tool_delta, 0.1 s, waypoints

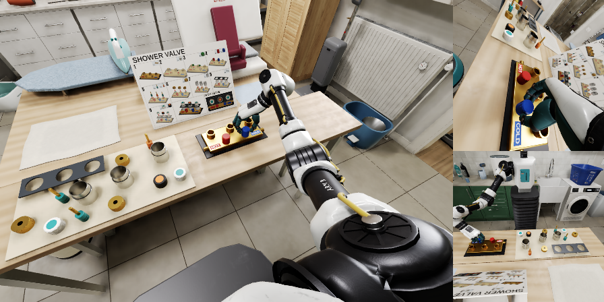R 91 569 574, 0 100 0, -100 0 -4, 30, tips 15 24 124, 24 69 125, 6 69 125, -10 41 66, -21 39 60. Base. Camera 630, 1 78 63, 100 -2 0

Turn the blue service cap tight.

R500500500501500534497t500501500i500498500m500497500r500500498l500500500 B500500500
